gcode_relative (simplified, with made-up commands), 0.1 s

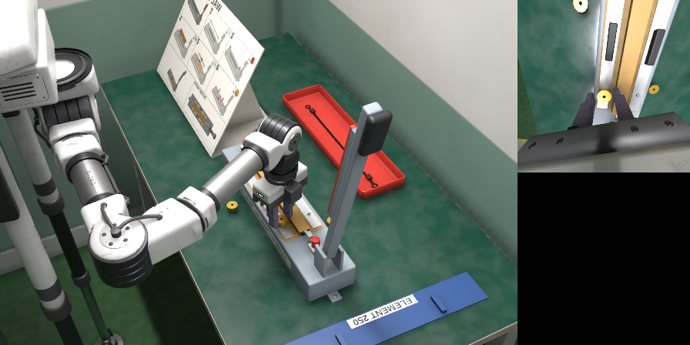R 611 -176 88, 0 0 -100, 87 49 0, 32. Base. Camera 359 -1028 1055, 17 71 -69, 96 -27 -3

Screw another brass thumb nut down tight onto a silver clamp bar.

G91 G1 X0.7 Y0.1 Z6.0 A0.0 B0.0 C1.8 S32.3
